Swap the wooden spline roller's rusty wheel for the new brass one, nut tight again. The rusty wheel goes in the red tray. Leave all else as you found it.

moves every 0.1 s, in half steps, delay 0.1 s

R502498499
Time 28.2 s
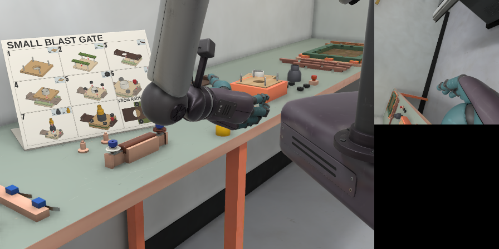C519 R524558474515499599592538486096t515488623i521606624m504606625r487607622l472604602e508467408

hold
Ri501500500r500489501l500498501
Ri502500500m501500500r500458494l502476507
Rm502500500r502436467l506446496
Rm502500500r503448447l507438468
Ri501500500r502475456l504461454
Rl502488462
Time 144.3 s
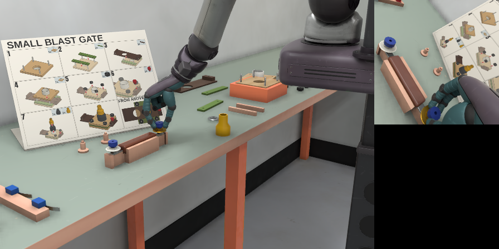C519 R481597535500600500402500519013t515532624i524560625m506560625r490542556l478542551e529478482

R502498501499498502500t500512497i499495499m500495499
R502498501499492502500t500504499i500498499m500498499
R502498501500470500500t500499500i500501500m500501500
R501498502500446500500t500497500i500503500m500503500e470514527
R501498502500420500500t500495500i500505500m500505500
R502498501500402500500t500494500i500506500m500508500r500500503l500498504e446530551
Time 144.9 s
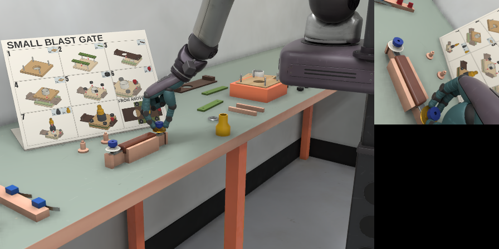C519 R480597535500600500400500497020t515529624i524564625m506563625r490542556l478542551e525479485

R504498501500390500500r500499504l500499503
R504498501500384500500t500498500r500498507l501498506e445540557
R506500502498380499500i499501500m500501500r500499504
R506500502498376499500r500500504l500500503e453548549
R506498502498370499500r500500502l500500502
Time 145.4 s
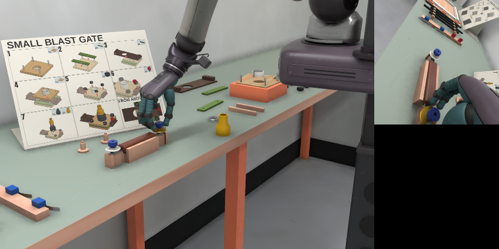C519 R480597535499600501429500430029t515525624i524568625m506569625r490541563l478539557e515486495

R506498502501366498500r500500502
R503498503501360498500r500500502e470556525
R503498503501356498500r500500502l501500501
R503498503501350498500
R503498503501348498500r500499501e491558487
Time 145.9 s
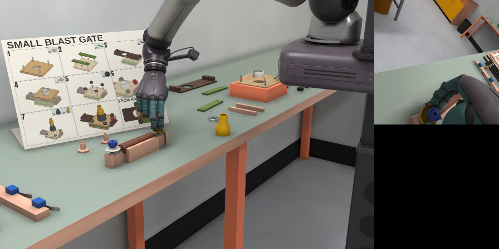C519 R480597535499600501503501400029t515525624i523568625m506569625r490541566l479539559e510494499

R503498503501346498500l500500501
R504498501501346498500
R504498501501346498500
R502498501501346498500e533538426
R502498501501346498500
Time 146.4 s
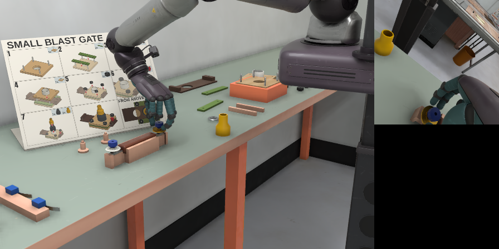C519 R481597535499600501586501449029t515525624i523568625m506569625r490540566l479539560e511503494

R502498501501348498500
R502498501501364498500
R502498501501388498500
R502498501500426500500
hold
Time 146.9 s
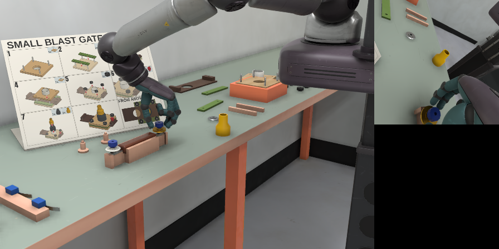C519 R480597535500600500592500540029t515525624i523568625m506569625r490540566l479539560e522507476

hold
hold
hold
hold
Rt500505500i500496500m500495500
hold
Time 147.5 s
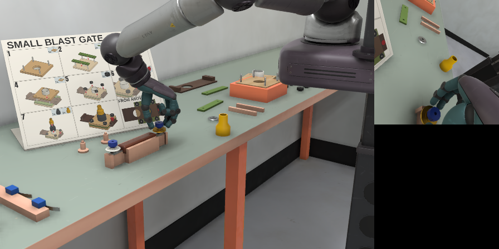C519 R480597535500600500588500547029t515525624i523568625m506569625r490540566l479539560e523506475

R502498501500504500500i500496500m500495500
R502498501500510500500t500504500i500496500m500495500
R502500501500530500500t500504500i500496500m500495500
R502500501500556500500t500504500i500496500m500495500
R504500501500592500500t500501500i501500500m500499500
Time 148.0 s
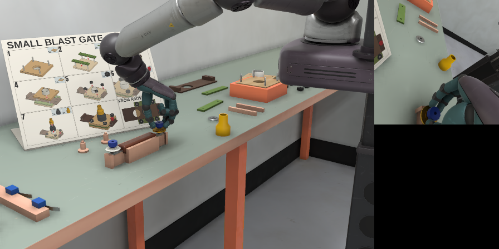C519 R480597535500600500592500540017t515530625i524562625m506561626r490540566l479539560e521507477

R501500502500620500500t501506498i500498499m500497498r500500499l500500499
R501500502498640499500t501513496i499496498m500495497r500500497l500500497
R501498502498650499500t502517495i498493498m499493497l501500497e451488586
R504498501498654501500t502515495r500500497
R504498501498656501500m499492497r500500497l501501498
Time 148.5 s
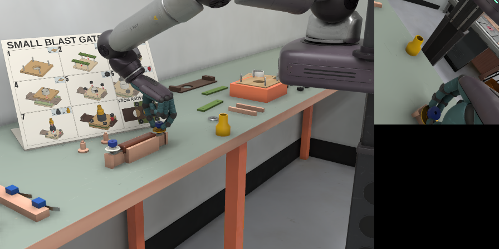C519 R480597535500600501592501461014t515532624i523562625m506560625r490540564l479539557e511505492

R502498501498656501500m500493497l501500498
R502498501498656499500i499492498r500500497l500500498
R502498501498654499500r500500497l500500498e502450521
R502498501498652501500
R502498501498646501500r500501497l500501498
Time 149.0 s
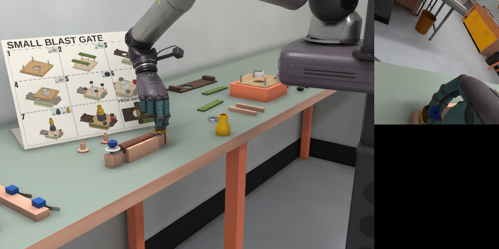C519 R480597535500600501516501401014t515532624i523561625m506560625r490540560l479540554e510496499

R502498501498642501500e524448480
R504498501498636499500
R504498501500630500500i499494498r500501499l500501498
R504498501500624500500e543456452
R504498501500620500500
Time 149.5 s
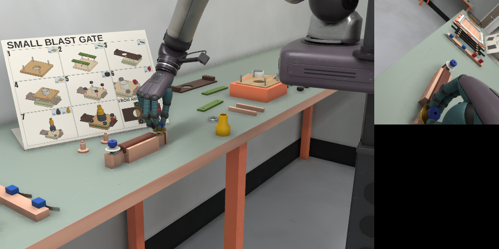C519 R480597535500600500431500427014t515531624i523561625m506559625r490541557l478541552e515486495

R504498501499618502500m500495498r499501499
R504498501501616502500e561462436
R504498499502608501500
R502498499500594500500e558474441
R502498499500566500500
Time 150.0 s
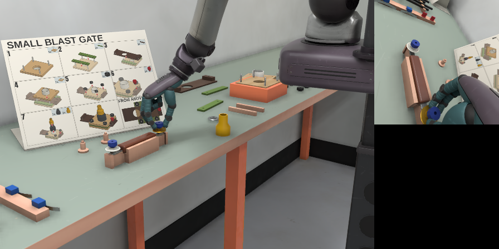C519 R480597535500600500401500488014t515532624i523561625m506559625r490542556l478542551e523480486

hold
R502498499502516501500
hold
hold
hold
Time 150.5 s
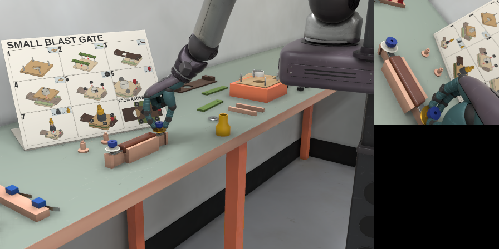C519 R481597535500600500402500517014t515532624i523561625m506560625r490542556l478542551e529478481

R502498501500498500500t502511497i499495498m500496498r500501500
R502498501500492500500t501504499i500498499m500498499
R502498501500470500500t500499500i500501500m500501500r500499500
R500498500500446500500t500497500i500503500m500503500r500499500
R502498501500420500500t500495500i500505500m500505500e455522541
